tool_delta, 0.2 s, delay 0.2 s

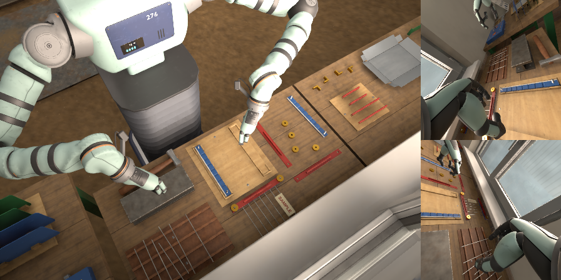R -157 750 212, 0 100 0, 91 0 -40, 29, tips 12 11 105, 12 68 106, 5 37 62. L 109 822 406, -2 100 2, 30 -1 95, 20, tips 14 -17 91, 14 -62 91, 5 -36 62. Base. Camera 1001, 0 90 43, 100 0 0

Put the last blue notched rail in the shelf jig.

R500500500500500500499t500500500i500500500m500500499 L473532508501500465501t500501500i500500500m500500499
